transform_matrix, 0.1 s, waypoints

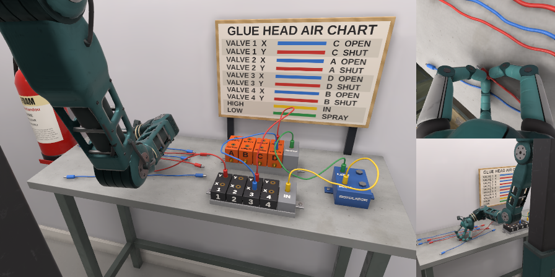R 428 245 5, -2 47 -88, 1 -88 -47, 9, tips 0 -8 132, 14 8 136, -13 7 136. Base. Camera -189 -326 534, 80 35 -48, 37 -93 -5
matrix: 1.000 0.014 -0.015 0.428 0.020 -0.882 0.471 0.245 -0.007 -0.472 -0.882 0.005; gripper: 0.009; thumb: 0.000 -0.008 0.132; index: 0.014 0.008 0.136; middle: -0.013 0.007 0.136
base: 0.000 0.000 0.000

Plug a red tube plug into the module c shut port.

matrix: 1.000 0.017 -0.014 0.428 0.021 -0.883 0.469 0.245 -0.004 -0.469 -0.883 0.001; gripper: 0.000; thumb: 0.000 -0.006 0.132; index: 0.004 0.002 0.129; middle: -0.003 0.001 0.129
base: 0.000 0.000 0.001
